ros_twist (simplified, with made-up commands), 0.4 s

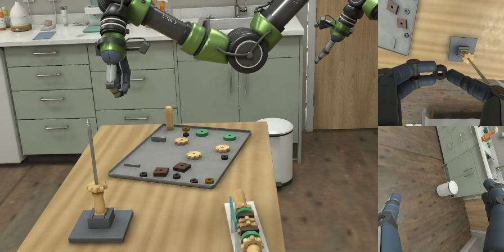R 496 -230 241, 83 -12 -54, 38 -58 72, 126, tips 0 -75 146, 12 74 147, -12 74 147. L 360 739 302, 0 -1 -100, -68 73 -1, 13, tips 0 16 129, 12 -15 130, -12 -14 131. Base. Camera -695 1393 675, 72 -59 -35, -65 -76 -6

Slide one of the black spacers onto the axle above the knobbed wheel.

right_twist: {linear: {x: 0.000, y: 0.000, z: 0.000}, angular: {x: 0.00, y: 0.00, z: 0.00}}
right_gripper: {position: 0.126}
right_thumb: {thumb_x: 0.000, thumb_y: 0.000, thumb_z: 0.000}
right_index: {index_x: 0.000, index_y: 0.000, index_z: 0.000}
right_middle: {middle_x: 0.000, middle_y: 0.000, middle_z: 0.000}
left_twist: {linear: {x: -0.074, y: 0.200, z: 0.014}, angular: {x: 0.02, y: 0.01, z: 0.03}}
left_gripper: {position: 0.000}
left_thumb: {thumb_x: 0.000, thumb_y: -0.004, thumb_z: 0.000}
left_index: {index_x: 0.000, index_y: -0.002, index_z: 0.003}
left_middle: {middle_x: 0.000, middle_y: 0.000, middle_z: 0.000}
cmd_vel: {linear: {x: 0.000, y: 0.000}, angular: {z: 0.000}}
